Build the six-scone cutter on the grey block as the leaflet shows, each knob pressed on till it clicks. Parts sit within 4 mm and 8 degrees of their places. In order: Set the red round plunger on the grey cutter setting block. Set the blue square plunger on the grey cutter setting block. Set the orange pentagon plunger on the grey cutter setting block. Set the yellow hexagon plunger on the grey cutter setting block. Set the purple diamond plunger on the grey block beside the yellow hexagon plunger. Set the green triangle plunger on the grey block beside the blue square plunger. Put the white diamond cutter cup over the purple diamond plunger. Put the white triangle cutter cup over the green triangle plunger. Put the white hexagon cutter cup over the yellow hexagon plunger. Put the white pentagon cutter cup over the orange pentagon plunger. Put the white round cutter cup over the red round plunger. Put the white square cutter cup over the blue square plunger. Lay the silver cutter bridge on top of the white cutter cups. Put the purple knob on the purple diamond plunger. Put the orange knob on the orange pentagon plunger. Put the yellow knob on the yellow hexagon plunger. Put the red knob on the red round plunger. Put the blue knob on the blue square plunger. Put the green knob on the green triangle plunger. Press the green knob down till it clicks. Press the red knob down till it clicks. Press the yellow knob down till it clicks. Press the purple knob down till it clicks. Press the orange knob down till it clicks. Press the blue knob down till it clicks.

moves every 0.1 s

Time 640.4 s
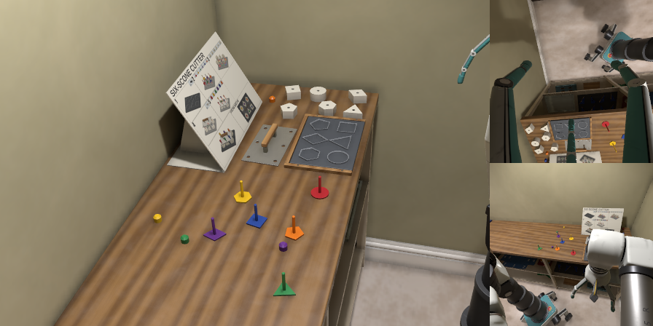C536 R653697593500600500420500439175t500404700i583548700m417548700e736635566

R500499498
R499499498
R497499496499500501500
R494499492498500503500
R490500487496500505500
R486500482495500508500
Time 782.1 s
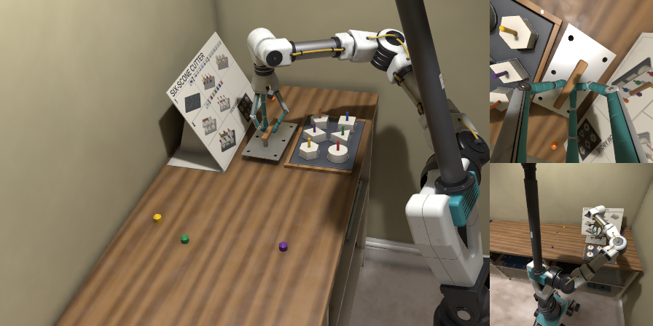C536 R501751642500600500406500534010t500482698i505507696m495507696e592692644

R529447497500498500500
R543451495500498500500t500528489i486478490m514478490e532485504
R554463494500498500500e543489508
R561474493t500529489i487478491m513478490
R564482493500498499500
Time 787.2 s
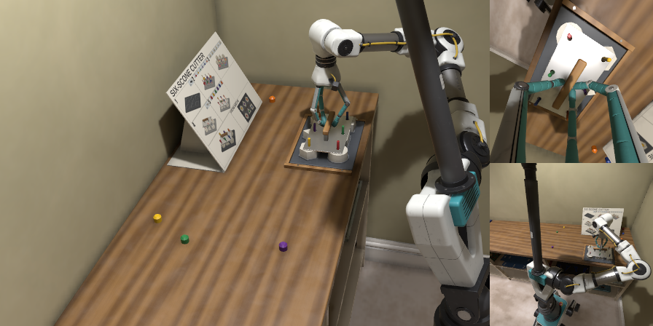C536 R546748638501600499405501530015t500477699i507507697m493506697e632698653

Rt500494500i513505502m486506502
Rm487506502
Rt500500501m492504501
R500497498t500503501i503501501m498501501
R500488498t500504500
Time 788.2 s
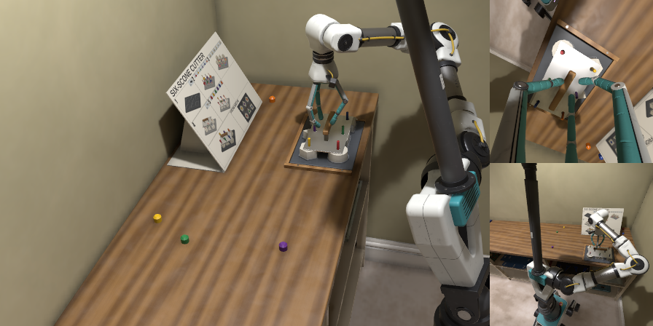C536 R542740628501600499405501530036t500476699i521512700m479512700e626692651

R480503438500500501500e471482490
R480505437e469483489
R479505438e467483487
R480505437e463483484
R480505438e462484482
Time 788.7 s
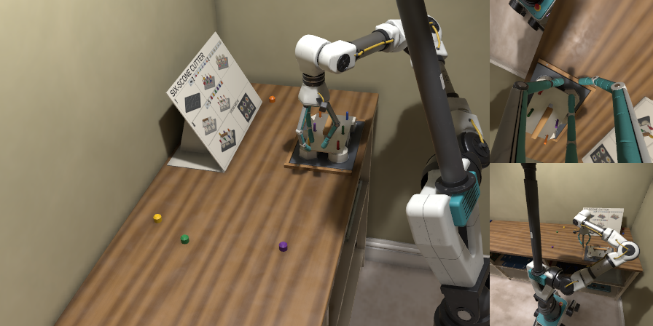C536 R532742600501600500405501530036t500476699i521512700m479512700e611682644

R480505438e462484480
R480505438e461484477
R480504438e460486475
R480505438e458488472
R480505438e459489469
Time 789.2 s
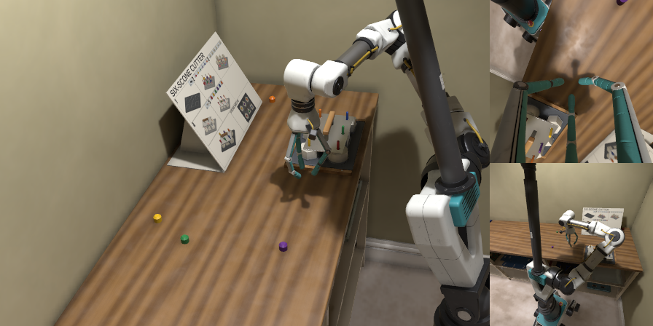C536 R523745573501600500405501530036t500476699i521512700m479512700e592673632

R480505438e459490466
R480505438500500501500e461491464
R480505438e461493461
R480505438e463495459
R480506439e464498458
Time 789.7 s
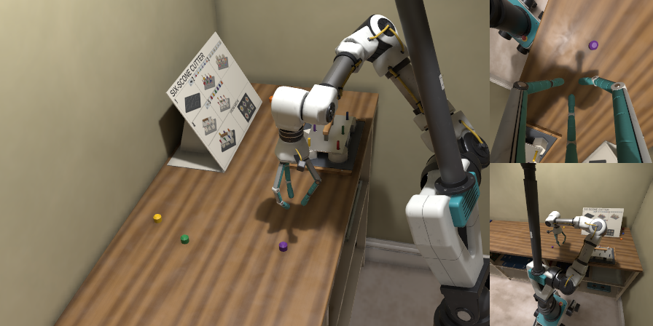C536 R514748545501600500405500530036t500476699i521512700m479512700e573668613

R481507441e467499457
R484510449
R487513459
R492515475
R497514488
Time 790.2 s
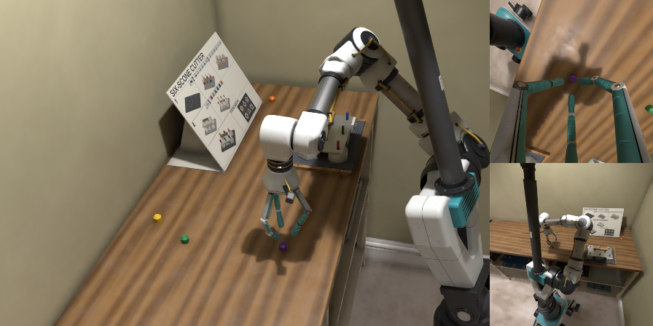C536 R507753524501600500405500530036t500476699i521512700m479512700e561669597

R500509496
hold
hold
hold
hold
hold
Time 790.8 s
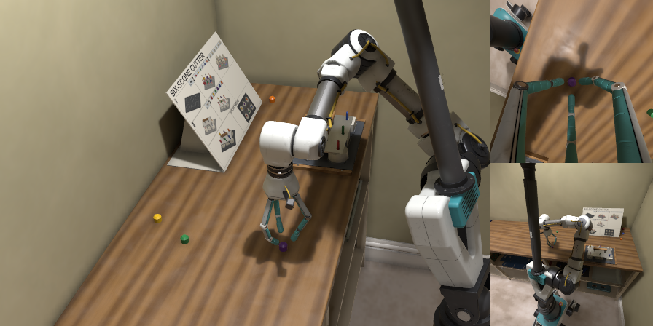C536 R507756523500600500405500530036t500476699i521512700m479512700e560670597

R500505499
R499512500
R499518500
R499519499
R500516498
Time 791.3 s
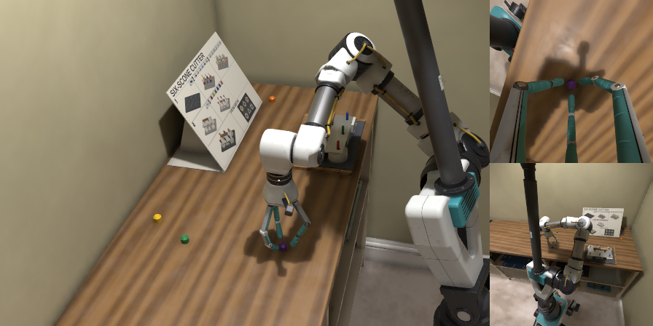C536 R506762524500600500405500530036t500476699i521512700m479512700e559672597

R501512498e497504501
Re499501500
R500502499
hold
hold
hold
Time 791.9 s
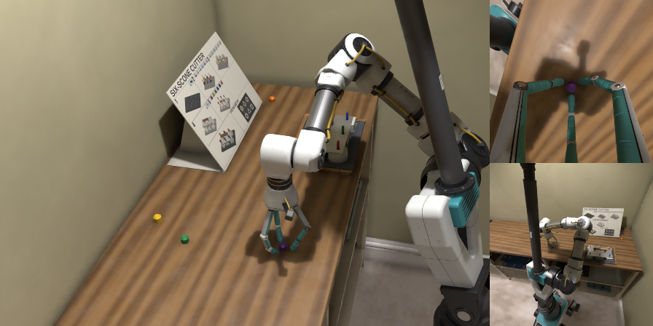C536 R506765524500600500405500530036t500476699i521512700m479512700e558672597

Rt500502500i497499500m502498500
Rt500504500i496498500m504497500
Rt500504500i496498500m505497500
Rt500504500i496497500m505498500
Rt500504500i496497500m505498500
Rt500504500i496497500m505498500
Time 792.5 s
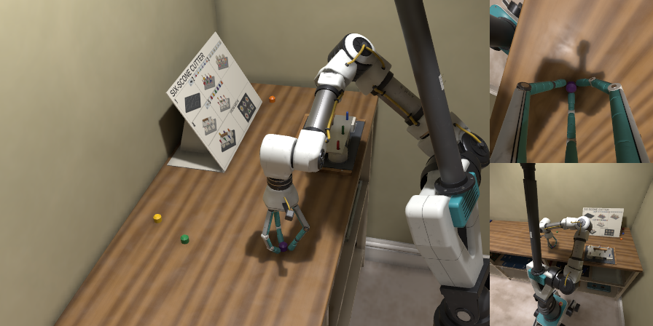C536 R506765524500600500405500530022t500482699i515508699m486509700e558672597

Rt500504500i496498500m504497500
Rt500501500i499500500m500499500
Rt500503499i494497498m506497498
Rt500507497i489494495m511494495
R501498500t500509497i488493495m512493495
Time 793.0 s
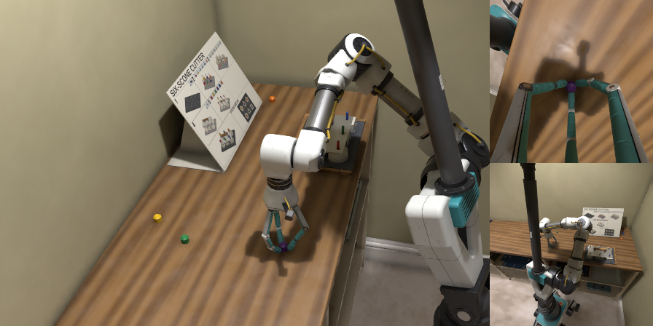C536 R506765524500600500405500530018t500484699i513507699m487507699e558672597

R502490503500499501500
R503481509500497501500t500507498
R508476525500492500500
R512478542501488500500e522502537
R515482555501485499500e528505546
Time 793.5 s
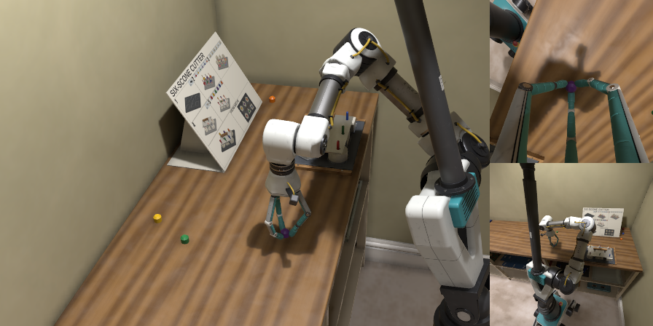C536 R508758532499600500402499522017t500484699i513507699m488507699e563672605

R516484559500484500500e532508549
R516485559500484499500e533511548
R517485559501484500500
R516486559501484499500
R516485558501484500500
